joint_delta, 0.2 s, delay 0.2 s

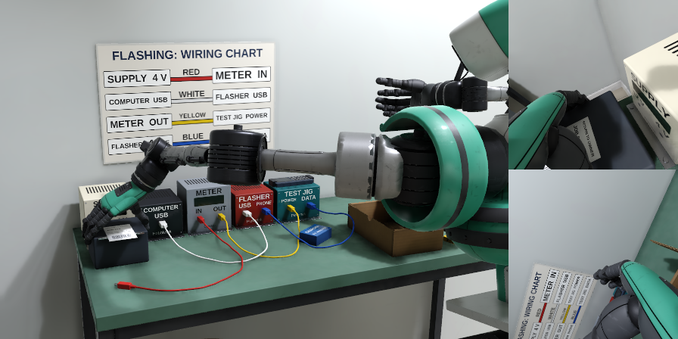R joints 116 47 -86 138 -154 74 18, 502 5 377, 61 79 11, 75 -53 -39, 96, tips 15 -12 123, 21 106 124, 4 106 125, -13 107 122, -28 104 102. L joints 104 57 -106 54 -120 69 -76, 630 611 62, 24 1 -97, 3 -100 -1, 96, tips 15 21 118, 21 -113 120, 4 -112 122, -12 -114 118, -28 -114 95. Torso joints 176. Base. Camera -652 767 527, 90 -35 -25, -36 -93 0

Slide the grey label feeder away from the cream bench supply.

R500503501502500499500500 L506515499538493511520500t501491503i499511504m500508502r500502501l500500501 B500500500
